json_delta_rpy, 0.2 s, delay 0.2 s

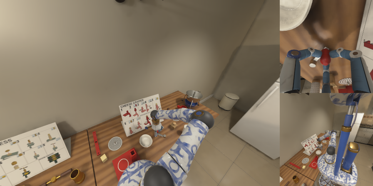R 374 -290 24, -5 -17 -98, 68 -72 9, 21, tips 0 -21 132, 15 8 133, -15 8 132. Base. Camera 16 106 825, 71 -42 -57, -51 -86 0

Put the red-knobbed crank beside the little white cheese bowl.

{"arm": {"grip": 0.20, "thumb": {"thumb_x": 0.0, "thumb_y": -2.9, "thumb_z": 0.1}, "index": {"index_x": 2.4, "index_y": 1.9, "index_z": 0.1}, "middle": {"middle_x": -1.7, "middle_y": 1.0, "middle_z": 0.4}}}
